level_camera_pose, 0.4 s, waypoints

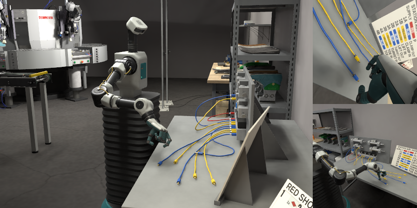R 0 570 1538, -15 92 -35, 96 5 -28, 30, tips 17 16 109, 16 79 111, 6 43 74, -10 40 66, -22 39 60. Base. Camera 651, 0 22 97, 100 1 0
R500643634485592465596505472030t500500500i500500500m500500500r500500500l500500500 B500500500

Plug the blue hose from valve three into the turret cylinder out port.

R501644628472576442593506464018t500507498i501491497r500499499
